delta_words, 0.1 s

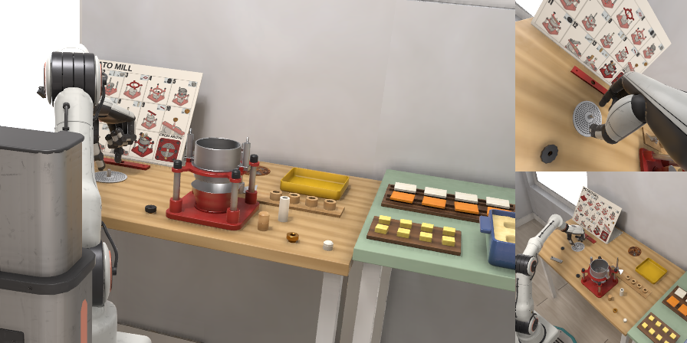R -363 544 1742, 14 99 -4, 41 -2 91, 32, tips 22 30 177, 21 103 178, 9 62 106, -14 57 94, -30 56 85. Base. Camera 596, 2 30 95, 100 -8 0

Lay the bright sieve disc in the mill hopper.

R down 5 close 9t500509500i500492500m500500500r500500500l500500500
